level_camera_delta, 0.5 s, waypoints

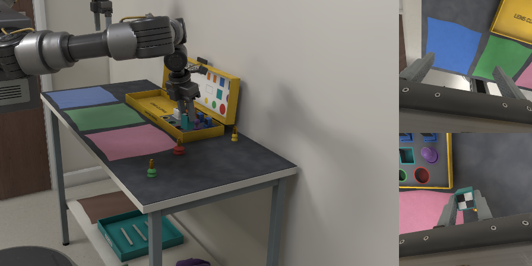R -28 522 1488, 18 97 17, 69 0 -73, 31. L -394 343 2038, 0 100 0, 53 0 -85, 110. Base. Camera 1436, 1 36 93, 100 -2 0

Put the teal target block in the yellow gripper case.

R496507668500526499495 L500500500500500500500 B500500500
